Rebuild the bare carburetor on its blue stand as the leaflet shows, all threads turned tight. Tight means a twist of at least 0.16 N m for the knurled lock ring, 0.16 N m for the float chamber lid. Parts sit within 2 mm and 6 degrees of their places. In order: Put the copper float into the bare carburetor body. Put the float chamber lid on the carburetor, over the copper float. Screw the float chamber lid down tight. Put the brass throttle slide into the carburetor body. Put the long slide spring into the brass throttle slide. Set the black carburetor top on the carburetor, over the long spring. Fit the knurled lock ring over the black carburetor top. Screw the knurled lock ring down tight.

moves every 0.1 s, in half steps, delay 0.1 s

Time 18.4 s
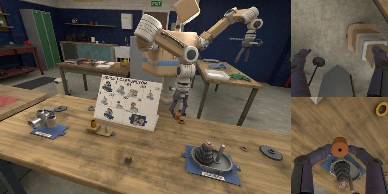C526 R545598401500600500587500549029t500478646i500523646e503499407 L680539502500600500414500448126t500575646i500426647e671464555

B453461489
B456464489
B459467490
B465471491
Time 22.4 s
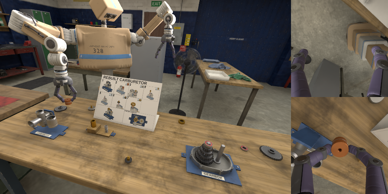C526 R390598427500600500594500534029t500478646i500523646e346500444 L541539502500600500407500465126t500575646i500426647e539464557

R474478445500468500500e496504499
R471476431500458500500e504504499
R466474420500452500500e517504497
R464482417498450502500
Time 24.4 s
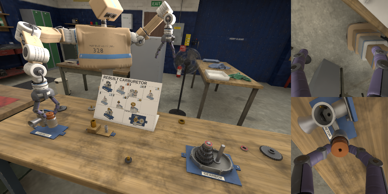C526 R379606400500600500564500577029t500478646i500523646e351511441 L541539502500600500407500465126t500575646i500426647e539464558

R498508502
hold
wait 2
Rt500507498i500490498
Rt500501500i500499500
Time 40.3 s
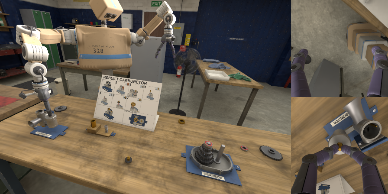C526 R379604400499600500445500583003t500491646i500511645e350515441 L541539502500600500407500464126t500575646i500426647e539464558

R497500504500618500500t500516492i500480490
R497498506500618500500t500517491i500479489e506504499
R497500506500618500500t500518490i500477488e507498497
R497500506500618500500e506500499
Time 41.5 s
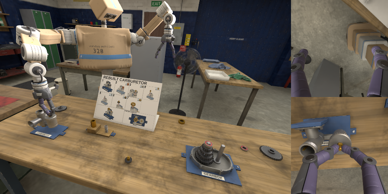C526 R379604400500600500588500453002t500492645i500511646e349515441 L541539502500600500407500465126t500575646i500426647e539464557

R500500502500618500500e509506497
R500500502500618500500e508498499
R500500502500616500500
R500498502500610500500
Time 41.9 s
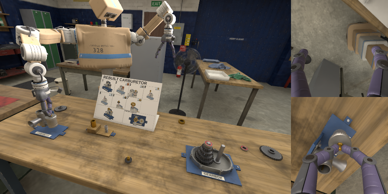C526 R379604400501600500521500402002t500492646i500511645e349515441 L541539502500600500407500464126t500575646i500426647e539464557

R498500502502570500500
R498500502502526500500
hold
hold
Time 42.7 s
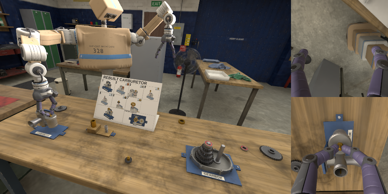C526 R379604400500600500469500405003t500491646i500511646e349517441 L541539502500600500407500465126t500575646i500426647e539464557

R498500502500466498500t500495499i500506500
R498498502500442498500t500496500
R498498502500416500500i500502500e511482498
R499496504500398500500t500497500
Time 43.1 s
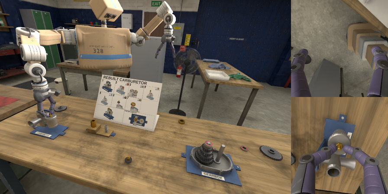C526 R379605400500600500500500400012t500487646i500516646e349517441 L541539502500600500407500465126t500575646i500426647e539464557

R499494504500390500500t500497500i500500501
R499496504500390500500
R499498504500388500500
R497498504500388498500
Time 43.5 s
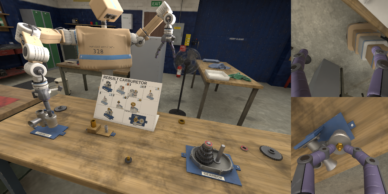C526 R379604400500600500573500432016t500484646i500516646e350513441 L541539502500600500407500464126t500575646i500426647e538464558

R498498502500388498500e510494500
R499498504500386500500e507502497
R499498504498386500500i500501500
R497498504500388500500e506504499
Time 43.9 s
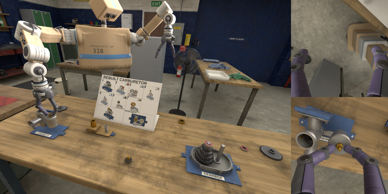C526 R379605400500600500600500509016t500483646i500516646e351511441 L541539502500600500406500465126t500575646i500426647e539464558

R498496502500390500500
R497498504500390500500e508502499
R500496502500388500500e507504497
R500498502500388500500e507506497
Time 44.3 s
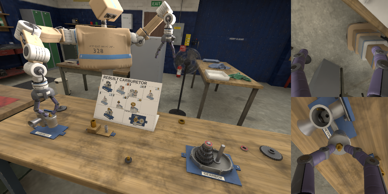C526 R379604400500600500561500579017t500483646i500517647e351510441 L541539502500600500407500464126t500575646i500426647e539464558

R499498504500386500500
R497496504500386500500e506500499
R497496504498388500500e500506500
R498498502500386500500
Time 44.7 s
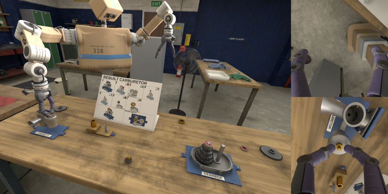C526 R379604400500600500481500598017t500483646i500517647e351510441 L541539502500600500407500464126t500575646i500426647e539464558

R497498504500388500500e506502499
R500496502500388500500e506508499
R499498504500386500500
R499498504500388500500e504502499
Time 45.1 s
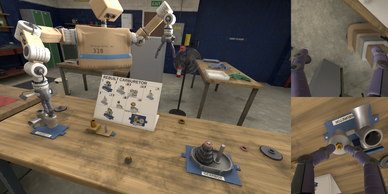C526 R379605400499600500415499553017t500483646i500517647e351511441 L541539502500600500407500465126t500575646i500426647e539464558

R498496502500386498500
R498498502500386498500e502504498
R500498502500386500500
R497498504500396500500
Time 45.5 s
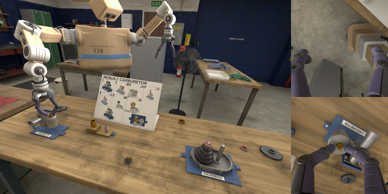C526 R379604400500600500404500472017t500483646i500517647e351510441 L541539502500600500407500464126t500575646i500426647e539464558

R497496504500432500500
hold
R500498502
hold
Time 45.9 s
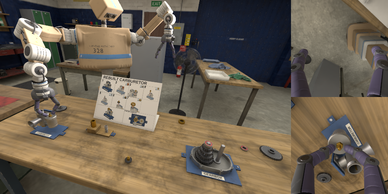C526 R379604400500600500423500436017t500483646i500517647e352508441 L541539502500600500407500465126t500575646i500426647e539464558

hold
Rt500504500i500495500
hold
Rt500504500i500495500
Rt500504500i500495500
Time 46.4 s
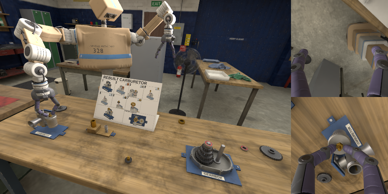C526 R379604400500600500423500437011t500486646i500514647e352508441 L541539502500600500407500465126t500575646i500426647e539464558

Rt500504500i500495500
Rt500504500i500495500
Rt500504498i500493497
Rt500504498i500492496
R497498504500506500500t500507497i500489495
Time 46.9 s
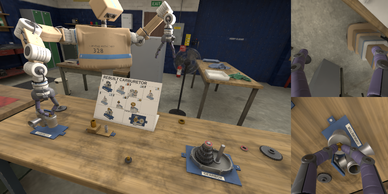C526 R379604400500600500423500437004t500490646i500510647e352508441 L541539502500600500407500465126t500575646i500426647e539464558

R499498504500548500500i500491497
R499498504500592500500i500491497
R497498504500616500500t500507497i500490496
R497500504500620500500t500507497i500488495
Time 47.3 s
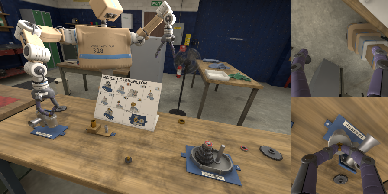C526 R379604400500600500403500476002t500490646i500509647e351510441 L541539502500600500407500465126t500575646i500426647e539464558

R497500504500620500500t500508497i500487495
R497500504500618500500t500509496i500486494
R499500504500618500500t500511495i500485493
R499500504500618500500e507508497
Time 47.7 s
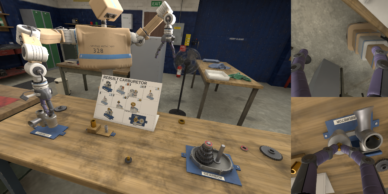C526 R379604400500600500420500560002t500490646i500509646e350514441 L541539502500600500407500465126t500575646i500426647e539464558

R499498504500620500500t500512494i500483492
R499498504498618500500t500513494i500482491e504498499
R497500504498618500500t500514494i500481491 Le499498494
R498500502500618500500t500515493i500480490e508504499
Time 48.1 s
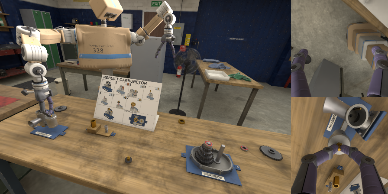C526 R379604400500600500496500600002t500490646i500509646e350515441 L541539502500600500407500464126t500575646i500426647e539464557

R497500504500620500500i500478489e508498501
R498500502500618500500t500517492
R498500502500620500500t500517491i500476487e507504497
R497500504500620500500e506496499
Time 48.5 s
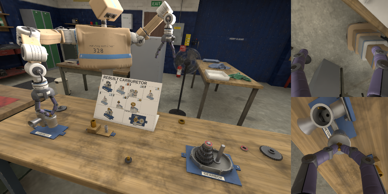C526 R379605400500600501574499567002t500491646i500509646e350516441 L541539502500600500407500465126t500575646i500426647e539464557

R497498504500620502500t500519490i500474485
R497500504500620502500e508504501
R497500504500616500500t500520489i500472483e504500499
R497498504500616500500t500521489i500471483e505500497
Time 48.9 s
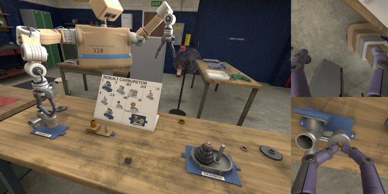C526 R379605400500600500599500485001t500491646i500509646e350516441 L541539502500600500407500465126t500575646i500426647e539464557

R497500504500620500500e510502500
R497498504500620502500 Le499500494
R497500504502620500500e510500502
R497500504502618500500
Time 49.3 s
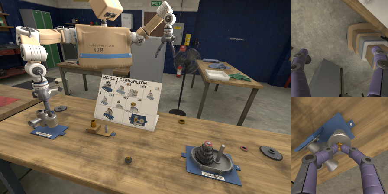C526 R379605400500600499551499414001t500491646i500509646e349516441 L541540502500600500407500464126t500575646i500426647e539463557

R497500504502616500500t500521488i500470482e510502500
R497500504500610500500
R497500504500568500500
R497500504502528500500
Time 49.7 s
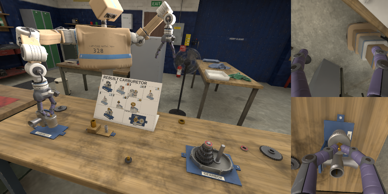C526 R379605400500600499473499404001t500491646i500509646e349516441 L541539502500600500407500465126t500575646i500426647e539464557

hold
hold
Rt500516492i500476488
R497498504500496500500t500506498i500492497
R497498504500494500500t500499500i500501500
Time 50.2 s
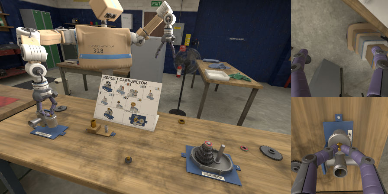C526 R379605400500600500468500405001t500491646i500509646e350517441 L541539502500600500407500465126t500575646i500426647e539464557

R497500504500486498500t500497500i500503500
R497500504500466498500t500495500i500506500
R497498504500442500500t500493500i500508500
R500496502500414500500t500494500i500507500
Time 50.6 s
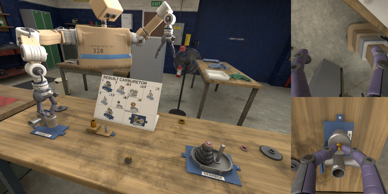C526 R379605400500600500479500402007t500488646i500511646e349517441 L541539502500600500407500465126t500575646i500426647e539464557

R502496502500394500500t500497500i500504500e513480496
R499496504500386500500i500501500
R497496504500384500500i500499500
R497498504500384500500
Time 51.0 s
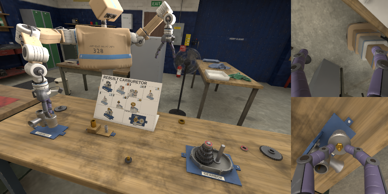C526 R379605400500600500550500413019t500482646i500518646e350513441 L541539502500600500407500465126t500575646i500426647e539464558

R498498502500384500500
R499498504500384500500e510498500
R500496502500384500500e510504500
R497498504500384500500e506506499
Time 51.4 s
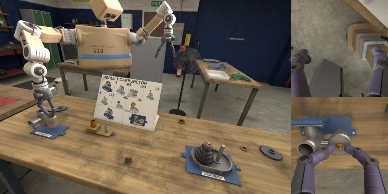C526 R379605400500600500598500481018t500482646i500517646e351511441 L541539502500600500407500465126t500575646i500426647e539464558

R497496504500386500500
R497496504500384500500e506502499
R500498502500384500500e510510500
R497498504500384500500
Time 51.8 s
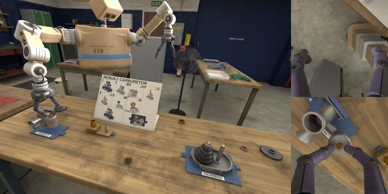C526 R379605400500600500578500562018t500482646i500517646e351510441 L541539502500600500407500465126t500575646i500426647e539464558

R500496502500382500500e507502497
R499498504500384500500
R497500504500382500500e506506499
R498496502500386500500
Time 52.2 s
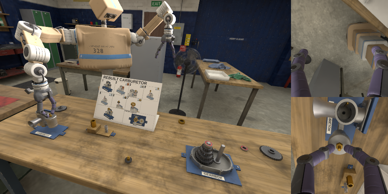C526 R379605400500600500502500600018t500482646i500517646e351511441 L541539502500600500407500465126t500575646i500426647e539464558

R497498504500386500500e504504499
R499496504500384500500
R497498504500384500500e502506498
R500496502500382498500
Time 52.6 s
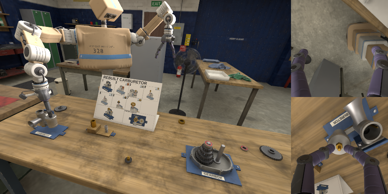C526 R379605400499600500426499568018t500482646i500517646e351510441 L541539502500600500407500465126t500575646i500426647e539464558

R498498502500392498500e502502498
R498496502498432500500
R497498504500474500500
R499498504500496500500
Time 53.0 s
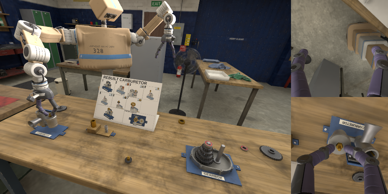C526 R379605400500600500400500502018t500482646i500517646e351510441 L541539502500600500407500464126t500575646i500426647e539464558

hold
hold
Rt500505500i500496500
hold
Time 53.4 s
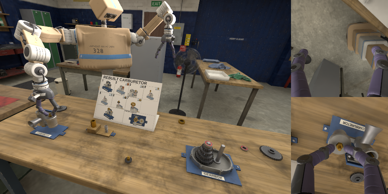C526 R379605400500600500400500500017t500483646i500517646e351510441 L541539502500600500407500465126t500575646i500426647e539464558

Rt500505500i500496500
Rt500505500i500495500
Rt500505500
Rt500501500i500498500
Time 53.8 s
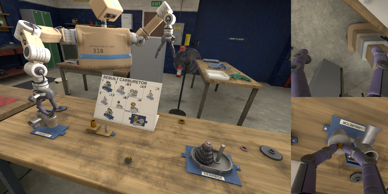C526 R379605400500600500400500500007t500488646i500512647e351510441 L541539502500600500407500465126t500575646i500426647e539464558

Rt500506497i500492496
hold
R498498502500508500500t500507497i500491496
R498498502500546500500
R497498504500588500500t500508497i500491497
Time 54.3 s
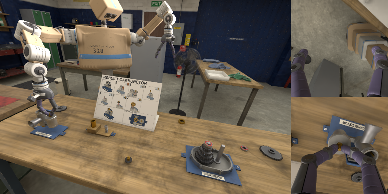C526 R379605400500600500400500507003t500490646i500510646e351510441 L541539502500600500407500465126t500575646i500426647e539464558

R497498504500608500500i500489496
R497500504500614500500t500509496i500488495
R497500504500612500500
R497500504500612500500t500511495i500486494
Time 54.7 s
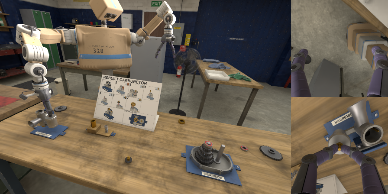C526 R379605400500600500434500575002t500490646i500509645e350514441 L541539502500600500407500465126t500575646i500426647e539464558

R498498502500614500500e508508501
R497498504500614500500t500513494i500484493e507498497
R497498504500614500500
R495500503500612500500t500514493i500482492e506502499
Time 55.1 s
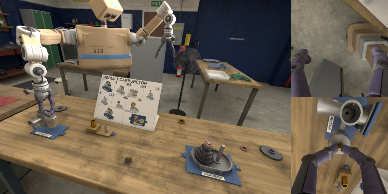C526 R379605400500600500512500599002t500491646i500509645e350516441 L541539502500600500407500465126t500575646i500426647e539464558

R497500504500614500500t500515493i500481491
R497500504500614502500t500516492i500480490e512502500
R497500504500612500500t500517492i500479490e508498501
R497500504500614500500t500518491i500478489
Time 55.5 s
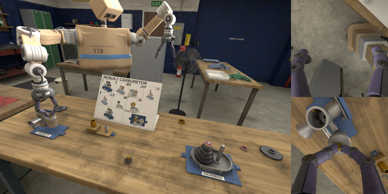C526 R379605400500600500582500557001t500491646i500509646e350516441 L541539502500600500407500464126t500575646i500426647e539464558

R497500504500612500500i500477488e508500501
R497500506500612500500t500519490i500475487
R497500506500612500500i500474486e507502497
R497500504502612500500t500520489i500473485 Le499500494
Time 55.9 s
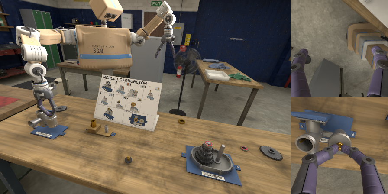C526 R379605400500600500597499477001t500491646i500509646e349516441 L541539502500600500407500465126t500575646i500426647e539464558

R499500504502614500500t500521489i500472484e512504500
R499500506500612500500e506494499
R499500504500612500500
R499500504500614500500e506508499
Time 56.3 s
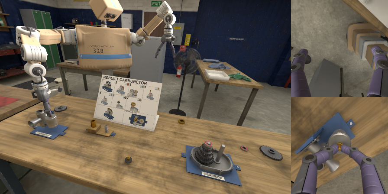C526 R379605400501600500548500412001t500491646i500509646e349516441 L541539502500600500407500464126t500575646i500426647e539464558

R499500504500614500500
R499500504502604500500
R499500504502564500500
R499500504500526500500
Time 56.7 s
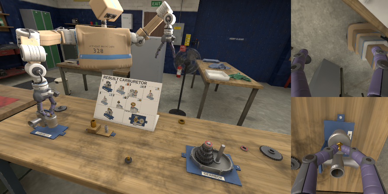C526 R379605400500600500473500404001t500491646i500509646e349518441 L541539502500600500407500465126t500575646i500426647e539464557

hold
hold
Rt500516492i500478489
R500498502500496500500t500506498i500492497
R500496502500492500500t500499500i500501500
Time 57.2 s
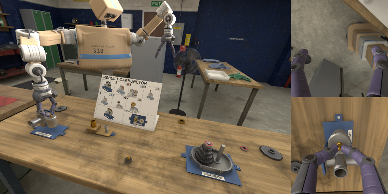C526 R379605400500600499467499405001t500491646i500509646e349519441 L541539502500600500407500465126t500575646i500426647e539464557

R500490502500486500500t500497500i500503500e508488499
R500474502500466498500t500495500i500505500e506466499
R499462504500442500500t500482499i500518500e506460501 Le499498494
R499474504500416500500t500472499i500527500e510474502
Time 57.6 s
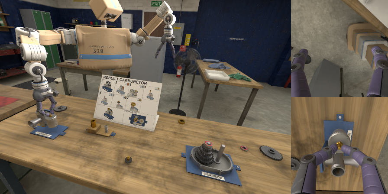C526 R379603400500600500480500402007t500488646i500512646e349515441 L541539502500600500407500464126t500575646i500426647e539464557

R497494506502392500500t500478500i500523501e512486500
R500498502500382500500i500514500
R498502502500380500500
R498502502500384500500
